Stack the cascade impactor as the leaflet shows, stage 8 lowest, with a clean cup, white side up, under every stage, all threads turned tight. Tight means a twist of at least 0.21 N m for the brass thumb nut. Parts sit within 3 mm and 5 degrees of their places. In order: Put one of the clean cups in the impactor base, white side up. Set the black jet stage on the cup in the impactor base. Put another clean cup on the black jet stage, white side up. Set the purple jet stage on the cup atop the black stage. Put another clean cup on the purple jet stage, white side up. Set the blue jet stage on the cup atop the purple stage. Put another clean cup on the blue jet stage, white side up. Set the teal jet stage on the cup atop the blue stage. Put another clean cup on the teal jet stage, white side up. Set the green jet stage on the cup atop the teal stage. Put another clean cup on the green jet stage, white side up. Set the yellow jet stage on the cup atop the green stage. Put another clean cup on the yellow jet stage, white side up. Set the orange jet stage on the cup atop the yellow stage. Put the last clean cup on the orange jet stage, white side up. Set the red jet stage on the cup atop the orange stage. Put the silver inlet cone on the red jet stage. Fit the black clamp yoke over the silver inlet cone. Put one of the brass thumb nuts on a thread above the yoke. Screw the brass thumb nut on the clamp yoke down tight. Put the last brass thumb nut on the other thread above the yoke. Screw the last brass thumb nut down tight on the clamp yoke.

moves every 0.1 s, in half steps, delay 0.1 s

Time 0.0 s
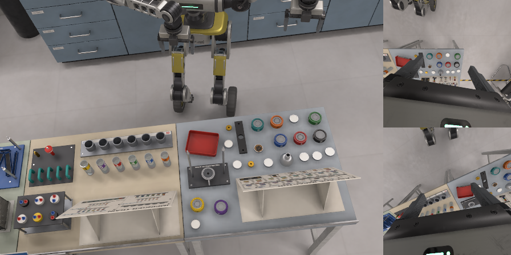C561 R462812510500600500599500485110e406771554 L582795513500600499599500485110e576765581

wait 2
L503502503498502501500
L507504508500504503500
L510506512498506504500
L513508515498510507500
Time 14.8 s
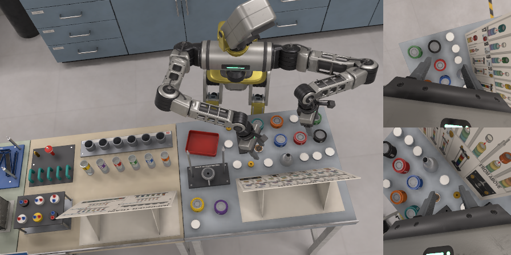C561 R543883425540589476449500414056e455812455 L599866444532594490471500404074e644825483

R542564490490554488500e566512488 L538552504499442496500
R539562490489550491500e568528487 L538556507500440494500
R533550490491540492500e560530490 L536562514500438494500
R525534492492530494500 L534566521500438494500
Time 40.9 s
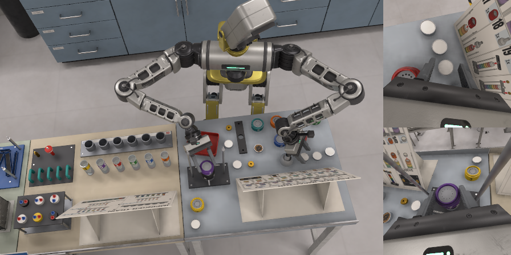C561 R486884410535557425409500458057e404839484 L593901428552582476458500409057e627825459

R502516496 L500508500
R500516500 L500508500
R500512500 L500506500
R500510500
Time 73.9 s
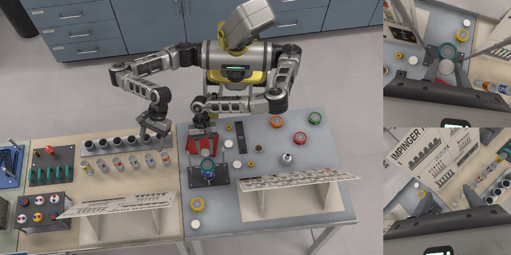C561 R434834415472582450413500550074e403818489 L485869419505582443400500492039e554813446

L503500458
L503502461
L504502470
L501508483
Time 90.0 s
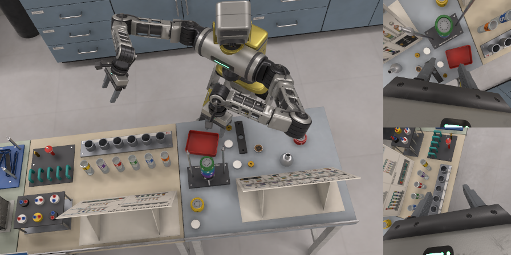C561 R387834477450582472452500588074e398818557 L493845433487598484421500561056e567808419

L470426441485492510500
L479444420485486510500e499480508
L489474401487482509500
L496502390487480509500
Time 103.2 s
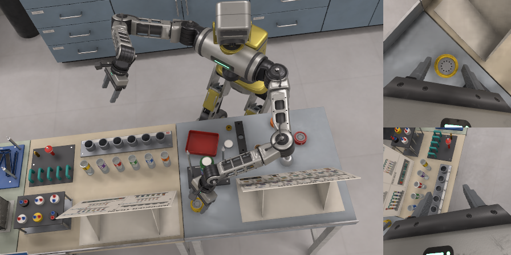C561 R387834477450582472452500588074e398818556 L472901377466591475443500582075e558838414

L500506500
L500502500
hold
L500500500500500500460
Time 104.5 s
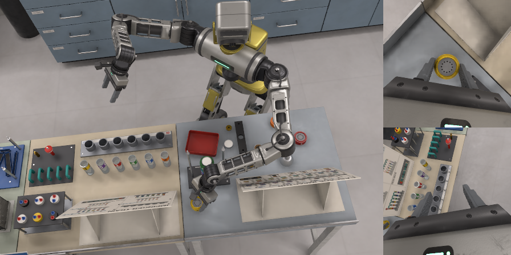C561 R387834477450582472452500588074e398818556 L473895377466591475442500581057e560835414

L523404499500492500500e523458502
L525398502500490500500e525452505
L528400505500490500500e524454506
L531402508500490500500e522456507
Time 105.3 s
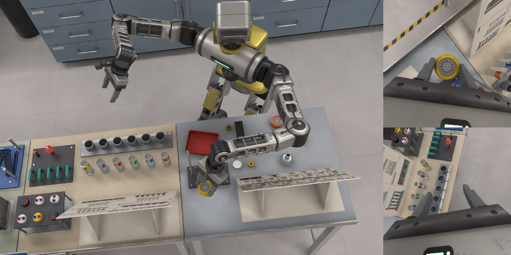C561 R387834477450582472452500588074e398818556 L484854381470591470429500570057e569817417

L527414550500472500500
L525424563500470500500e506454516
L520432572500470500500
L518442582499470498500
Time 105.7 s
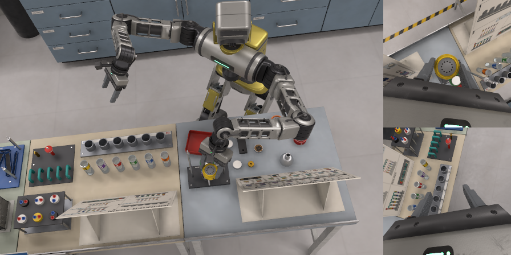C561 R387834477450582472452500588074e398818556 L490837393477590464416500554057e571808420

L512454590502470499500
L505476595502470499500
L499498593500470500500e471466515
L490536580500468500500e462476508
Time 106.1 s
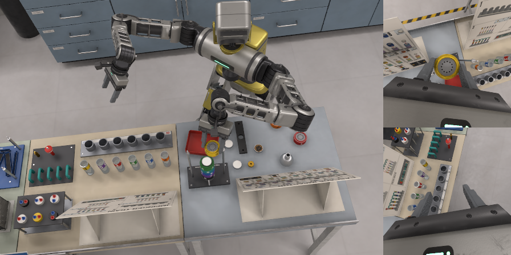C561 R387834477450582472452500588074e398818556 L492829412485590460406500535057e567800423

L481568561502466499500e453492501
L477588541502466499500e446506496
L477594525501466502500e447516493
L480590517501470502500e451522492
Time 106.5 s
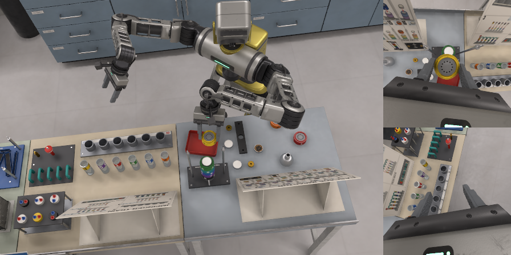C561 R387835477450582472452500588074e398818557 L488843424496590457401501510057e556800422

L482578510500474500500e455522494
L485558507500482500500e465518496
L490538503500488500500e477512498
L496518501
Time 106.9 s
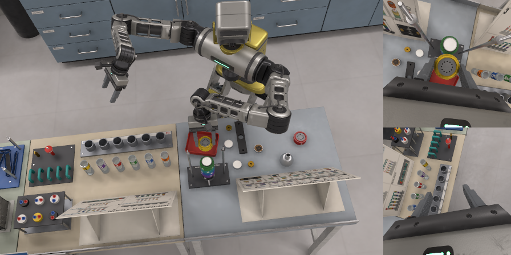C561 R387834477450582472452500588074e398818557 L484858426503590457400500493057e549804421

L498506501500498500500
hold
hold
L501498483
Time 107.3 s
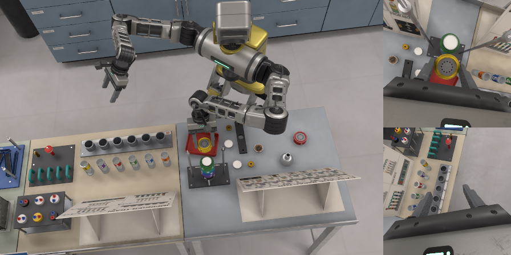C561 R387834477450582472452500588074e398818556 L484860426504590457400500491057e548805421

L503498463501500502500
L505500448
L507500444
L504500449
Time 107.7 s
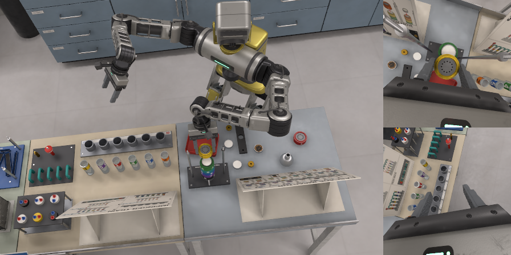C561 R387834477450582472452500588074e398818556 L485860416504591458400500491057e553807420

L503502461
L502508475
L501514489
L500518497
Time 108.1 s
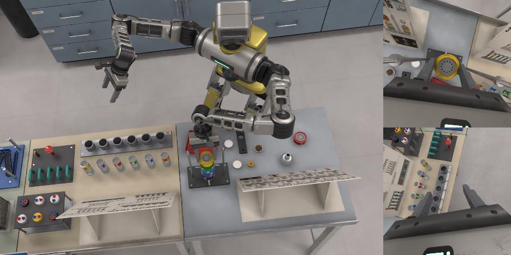C561 R387834477450582472452500588074e398818556 L486862410504591458400500491057e554809419

L500516500
L500512500
L500508500500500500513
L500506500
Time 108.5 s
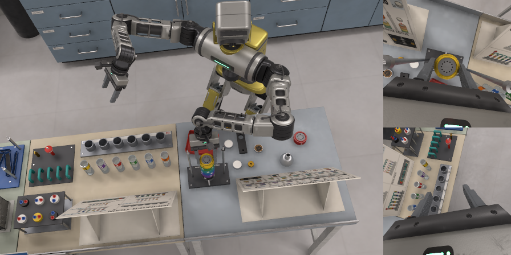C561 R387834477450582472452500588074e398818556 L486865410504591458400500491070e554810418

L500502500
hold
L500498500
L500488503
L501476507
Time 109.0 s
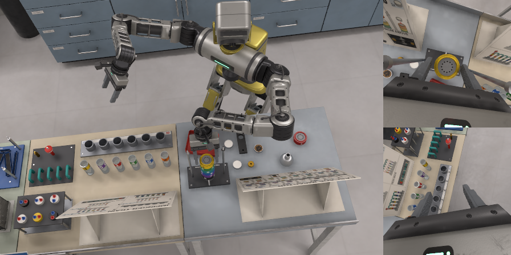C561 R387834477450582472452500588074e398818556 L486865410504591458400500491070e554810418

L501462520e502476509
L507456536503498500500e502470511
L531468558503490500500e511474509
L559488568504480499504e525484505
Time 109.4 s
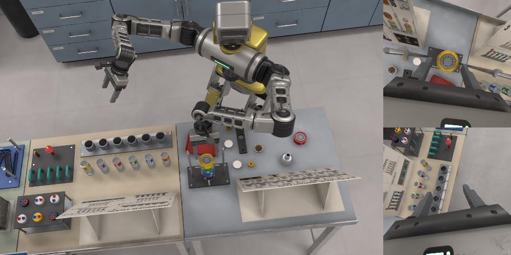C561 R387834477450582472452500588074e398818557 L487857416504591459401500490070e555805420

L584504552506472500500e550498500
L600516527506468500500e571510497
L607526505506468500500e588520498
L607532490506470500500
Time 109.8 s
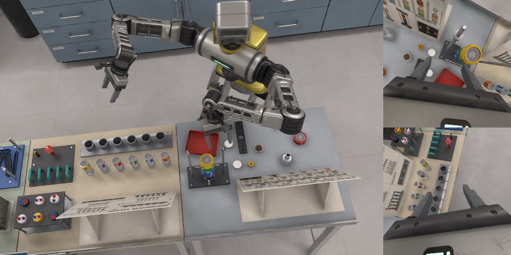C561 R387834477450582472452500588074e398818557 L505858425511592463405499470074e569806420

L600532469504474502500
L593528452504476502500
L578520446504480499500
L561514448503484497500
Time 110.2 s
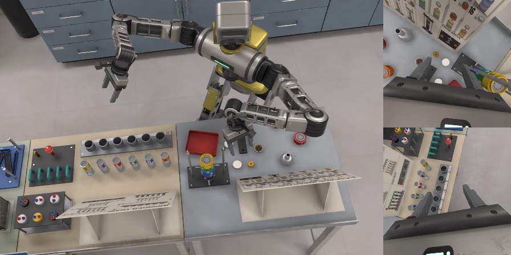C561 R387834477450582472452500588074e398818557 L526864418516594469412499453074e590816423

L543510458502488499500
L529506470500490500500
L515502484
hold
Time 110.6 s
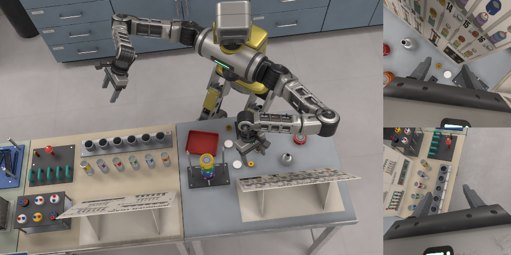C561 R387834477450582472452500588074e398818557 L535866410519594472416500445074e596820425

hold
hold
R500496500 L500496500
R500488500e500486500 L500486500e501482502
R500474500e500472500 L500474500e501468502
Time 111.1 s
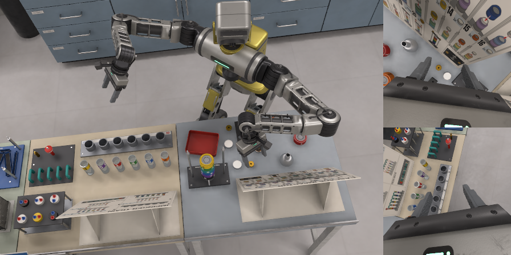C561 R387834477450582472452500588074e398817556 L535866410519594471416500445074e596819425

R500462500e500462500 L498462501e500458500
R500452500e502456499 L500452500e500456500
R500448500e500454497 L500448500e500456500
R500450500e500454497 L500450500e500456500
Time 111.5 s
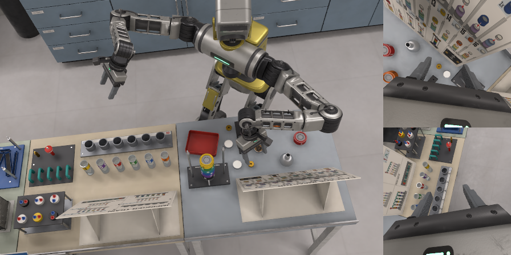C561 R387825477450582472452500588074e398808556 L535856410519594471416500445074e596810425

R500458500e500456500 L500456500e500456500
R500460500e500458500 L500458500e501458502
R500462500e500462500 L500462500e501462502
R500464500e500464500 L500466500e500464500
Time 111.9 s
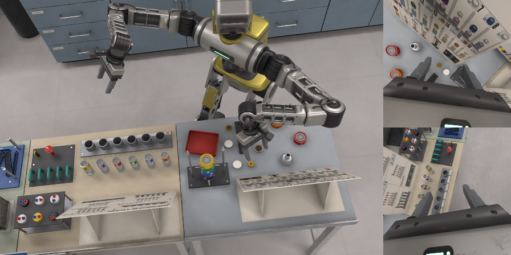C561 R387815477450582472452500588074e398799556 L535847410519594471416500445074e596801426

R500464500e500464500 L499464498e500464500
R500466500e500466500 L500466500e500466500
R500466500e500466500 L500466500e500466500
R500466500e500466500 L500466500e502466499
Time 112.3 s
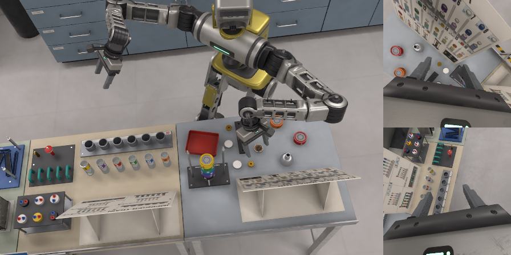C561 R387808477450582472452500588074e398791556 L535839410519594471416500445074e596793426

R500464500e500464500 L500466500e502464499
R500466500e498462501 L500466500e503462500
R500470500e500462503 L500470500e503462500
R500482500e500474503 L500482500e502474499
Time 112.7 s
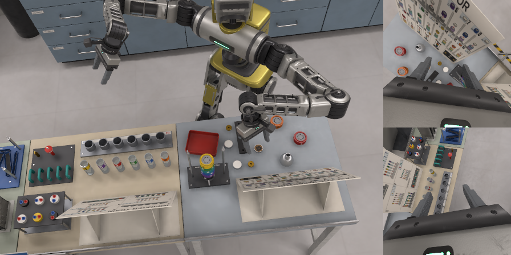C561 R387800477450582472452500588074e398783556 L535832410519594471416500445074e596785425

hold
hold
L500498500
hold
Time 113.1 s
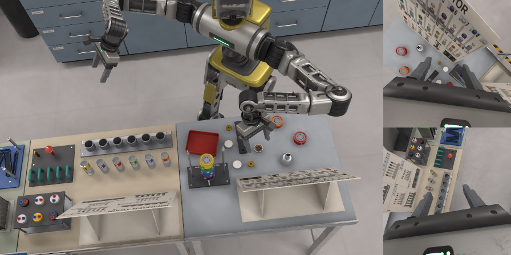C561 R387799477450582472452500588074e398782557 L535831410519594471416500445074e596784425

hold
B500500503
B500500514
B500500529
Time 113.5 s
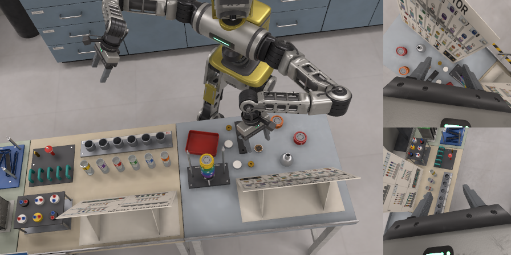C561 R387799476450582472451500587074e398782555 L536830410519594471417500445074e598784427

R503500497 B500500545
L503500500 B500500557
L503500500 B500500565
B500500570
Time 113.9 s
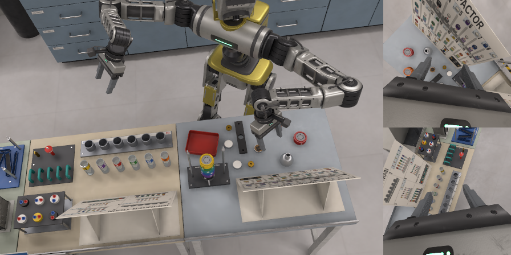C561 R397799457455582465439500579074e396782534 L553830413523594474425500433074e614784440

R502498499 B500500570
B500500565
R500500500 L500500500 B500500557
B500500545
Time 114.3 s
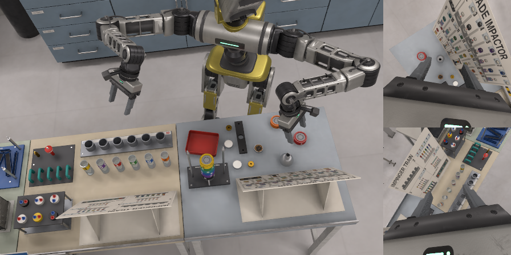C561 R414799433462582457425500566074e398782509 L576830422527594479440500420074e630784460

R497500503 B500500531
L497500500 B500500514
R497500503
hold
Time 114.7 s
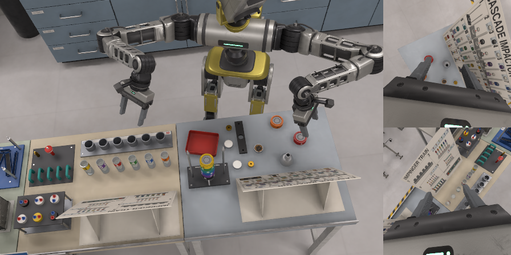C561 R422799425466582454420500560074e399782503 L584830426529594482447500416074e634784466

hold
hold
R510508499500500500482 L498510507500498500500
R518518500 L495520515499496498500
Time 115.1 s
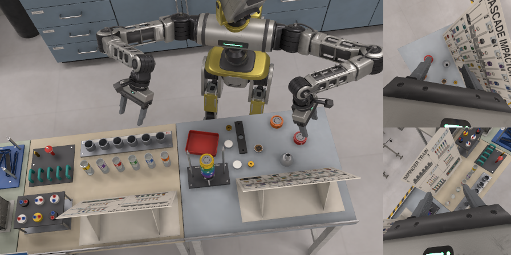C561 R422799426466582454420500560074e399782503 L584830426529594482447500416074e634784465

R534530500500496500500 L493528522497488497500
R550540500502490499500 L491534526498480494500
R571550500502482499500 L489540528495472491500
R588556504502474499500 L489542530497468490500
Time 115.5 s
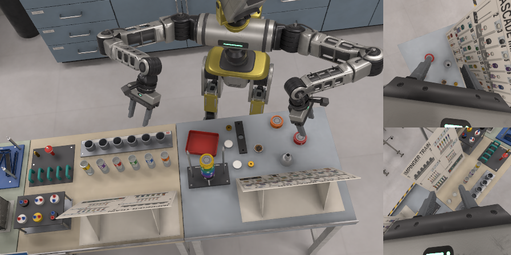C561 R430806426468582453417500556056e400784500 L582837431534593484456500410074e631785462

R596558510504468499500 L490540532497466490500
R594558514504468499500 L490540532497464490500
R592562516502468499500e512514474 L489544533498464489500
R591564517499468498500e512516474 L489552539498464489500
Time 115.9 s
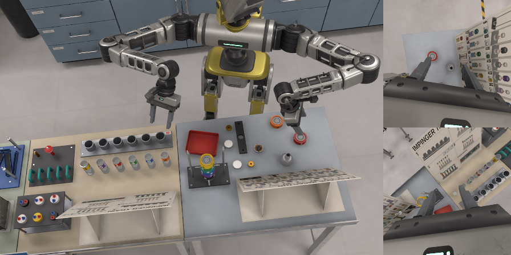C561 R450818428480583448407499536056e402788494 L580846438545589491481500402074e624785454

R590566515499470498500e517520467 L488560547498464489500
R587570512500470500500 L487568553501464489500e453522461
R583572508500470500500 L486574557501464489500
R580574505500468500500 L484578561501464486500
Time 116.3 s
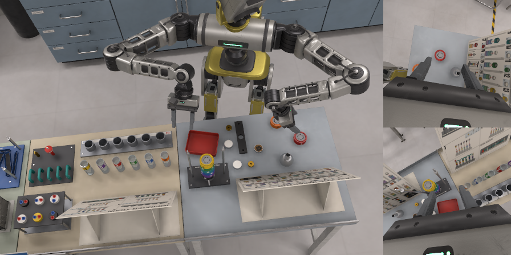C561 R469833432492583445401499514056e407793486 L577860448554584504507500400074e614791445

R579578503502466499500 L482578562503464485500
R577582497499466498500 L480576559504466486500
R572584491499468498500 L478576561505466488500
R569586488500468500500e532544470 L478576561505466488500
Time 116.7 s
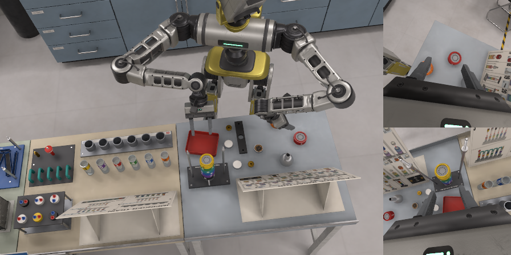C561 R486850432506583444401500489056e414803478 L573876461560578521533500405074e603804439

R566586485500470500500e536544472 L480570554505468488500
R564586482499472498500e537550476 L482560547505474490500
R561588479499472498500e537548479 L486544539503480495500
R560590478499474498500e541548480 L491530526503486497500
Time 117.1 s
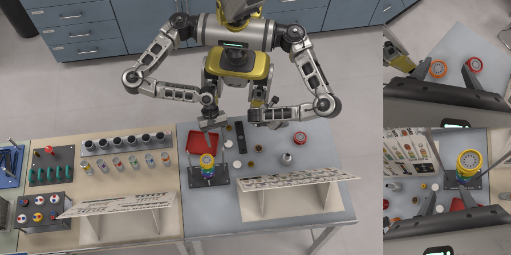C561 R501869429518583447405500468056e422813472 L569891472560571536552500415074e596816438

R559588476497476500500e545548482 L495514512
R556588476497476500500e547544484 L498504504
R548580480499480498500
R541568480499484498500
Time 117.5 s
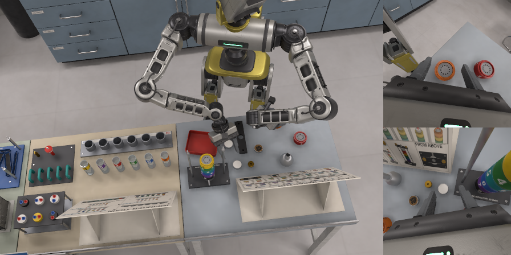C561 R513888424528582450413500451056e433823469 L568893475559570540556500417074e595818438

R529550485499488498500
R519534489500492500500
R508516493500496500500
hold
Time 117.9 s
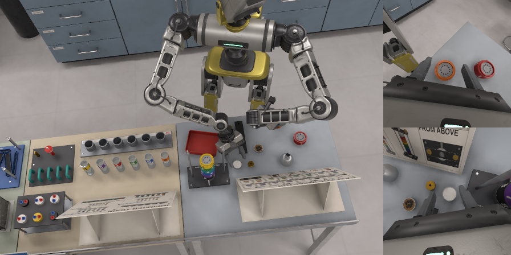C561 R520898422532582453417500444056e438827468 L568893475559571540556500417074e596817438

hold
hold
R499506498
R497512497
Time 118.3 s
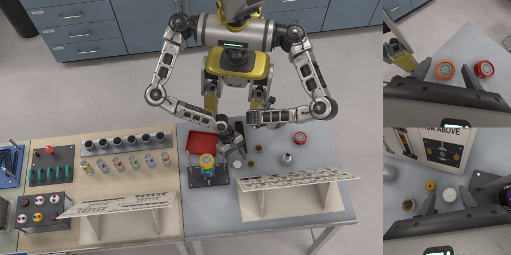C561 R519899422532582453417500444056e438827468 L568893475559571540556500417074e596817438

R496518498
R497520500
R497516500
R500510500
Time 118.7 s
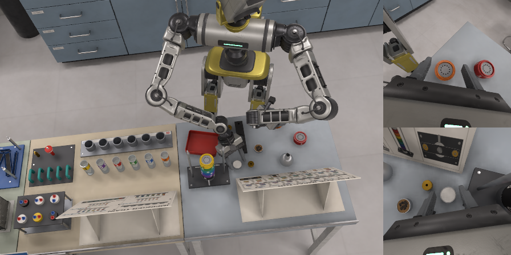C561 R519902421532582453417500444056e438829469 L568893475559571540556500417074e596817438

R500506500
hold
hold
R500500500500500500460
R500500500500500500460
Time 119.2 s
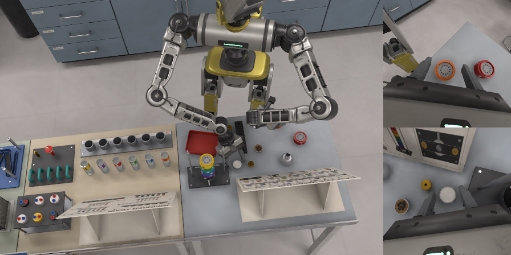C561 R519903421532582453417500444056e438830469 L568893475559571540556500417074e596817438

R500500500500500500460
R500500500500500500490
R500498500500500500490
R497488500500502500490
R493474501e490480495
